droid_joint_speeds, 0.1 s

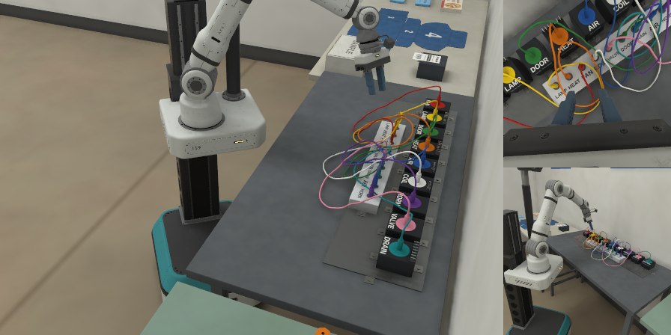R joints -71 22 96 -22 49 62, 311 529 212, 35 14 -92, 36 -93 0, 35. Torso joints 479. Base. Camera 1651 -252 994, -78 21 -59, 26 96 0

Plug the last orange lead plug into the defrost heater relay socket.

[0.23, -0.49, 0.41, 0.40, -0.01, -0.93, 0.68, -0.001, 0.000, 0.000, 0.00]
